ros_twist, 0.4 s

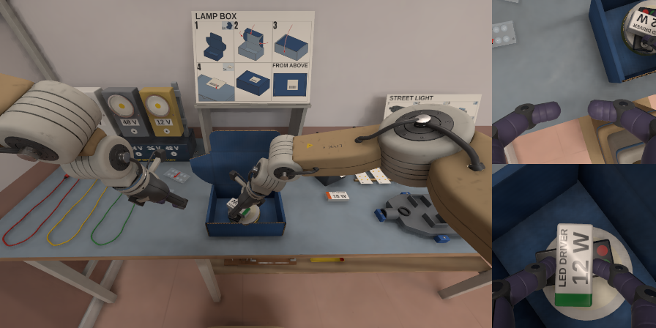R 473 24 852, 26 33 -91, 79 -61 0, 30, tips 0 -24 145, 0 23 146. L 398 200 972, 33 -9 -94, -25 -97 0, 24, tips 0 21 130, 0 -20 131. Base. Head 0 41. Camera 107 1 1368, 75 0 -66, 0 -100 0

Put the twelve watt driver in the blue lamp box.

right_twist: {linear: {x: 0.001, y: 0.000, z: -0.001}, angular: {x: 0.00, y: 0.00, z: 0.00}}
right_gripper: {position: 0.033}
right_thumb: {thumb_x: 0.000, thumb_y: -0.038, thumb_z: 0.011}
right_index: {index_x: 0.000, index_y: 0.052, index_z: 0.015}
left_twist: {linear: {x: 0.000, y: 0.000, z: 0.000}, angular: {x: 0.00, y: 0.00, z: 0.00}}
left_gripper: {position: 0.024}
left_thumb: {thumb_x: 0.000, thumb_y: 0.000, thumb_z: 0.000}
left_index: {index_x: 0.000, index_y: 0.000, index_z: 0.000}
cmd_vel: {linear: {x: 0.000, y: 0.000}, angular: {z: 0.000}}
head: {pan: 0.00, tilt: 0.00}
